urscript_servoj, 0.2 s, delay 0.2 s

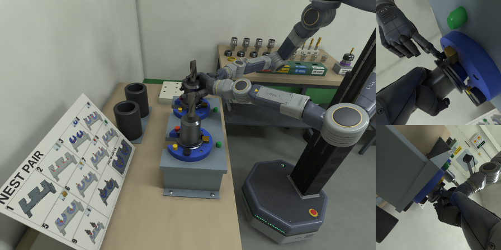R joints 66 29 -88 91 -66 8 1, 620 -138 213, 99 -11 5, 12 99 -4, 0, tips 33 78 95, 50 105 120, 5 40 63, -10 38 59, -22 37 55. L joints 22 62 -87 71 3 -8 -28, 694 -43 229, 98 -9 -17, 10 99 9, 31, tips 24 -18 123, 22 -78 126, 2 -50 118, -12 -51 113, -26 -41 103. Torso joints 623. Base. Camera 806 675 656, -14 -76 -64, -99 16 3
servoj([1.1534, 0.5052, -1.5390, 1.5878, -1.1513, 0.1334, 0.0198]) # right
rq_move(255) # right
set_thumb([0.033, 0.078, 0.095]) # right
set_index([0.050, 0.105, 0.120]) # right
set_middle([0.005, 0.040, 0.063]) # right
set_ring([-0.010, 0.038, 0.059]) # right
set_little([-0.022, 0.037, 0.055]) # right
servoj([0.3800, 1.0762, -1.5200, 1.2323, 0.0569, -0.1408, -0.4934]) # left
rq_move(173) # left
set_thumb([0.024, -0.018, 0.123]) # left
set_index([0.022, -0.078, 0.126]) # left
set_middle([0.002, -0.050, 0.118]) # left
set_ring([-0.012, -0.051, 0.113]) # left
set_little([-0.026, -0.041, 0.103]) # left
set_torso([0.623])
set_base([0.000, 0.000, 0.0000])

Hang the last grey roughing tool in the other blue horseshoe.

servoj([1.1631, 0.4477, -1.5204, 1.6067, -1.1502, 0.1344, 0.0052]) # right
set_thumb([0.032, 0.078, 0.095]) # right
set_index([0.011, 0.100, 0.123]) # right
set_middle([0.005, 0.041, 0.063]) # right
set_ring([-0.010, 0.037, 0.058]) # right
servoj([0.3875, 1.1213, -1.5667, 1.2562, 0.1012, -0.1515, -0.4762]) # left
rq_move(213) # left
set_thumb([0.015, -0.051, 0.115]) # left
set_index([0.021, -0.062, 0.125]) # left
set_middle([0.005, -0.044, 0.113]) # left
set_ring([-0.012, -0.045, 0.109]) # left
set_little([-0.019, -0.038, 0.100]) # left
set_torso([0.624])
set_base([0.000, 0.000, 0.0001])
